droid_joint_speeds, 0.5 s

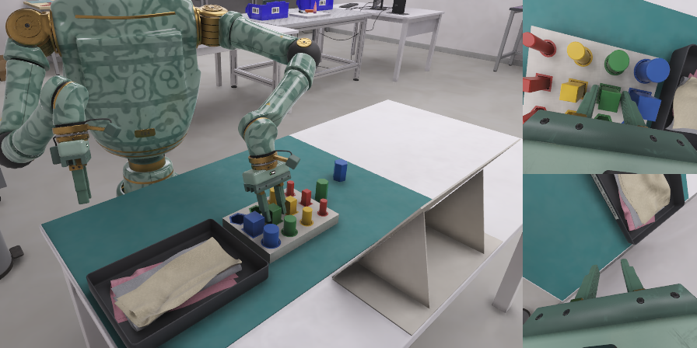R joints 41 18 -31 117 135 158 61, 496 -158 906, 34 0 -94, 94 0 34, 39. L joints 89 42 -108 93 82 -74 104, 559 259 808, 29 11 -95, 35 -94 0, 40. Torso joints 296. Base. Camera 1296 -50 1367, -82 30 -49, 34 94 1

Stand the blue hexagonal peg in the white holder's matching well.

[0.00, 0.00, 0.00, 0.00, 0.00, 0.00, 0.00, 0.64, 0.11, 0.05, 0.03, 0.10, 0.12, -0.12, 0.02, 0.63, 0.000, 0.000, 0.000, 0.000]
